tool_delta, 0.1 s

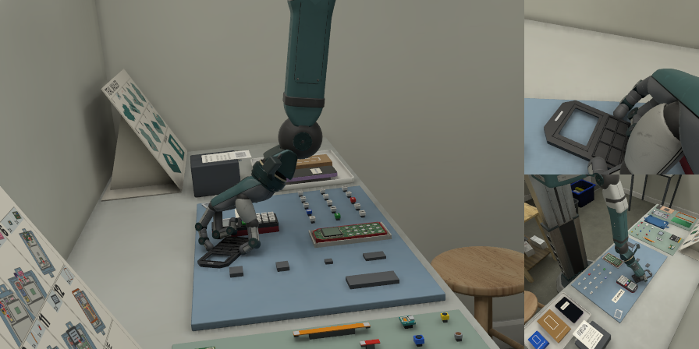R -104 433 1101, -18 91 -38, -90 0 43, 34, tips 15 13 112, 15 80 114, 6 44 65. Camera 1249, -2 26 96, 100 9 0

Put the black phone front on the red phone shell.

R498499501496509508485t500503500i500497500m500500501
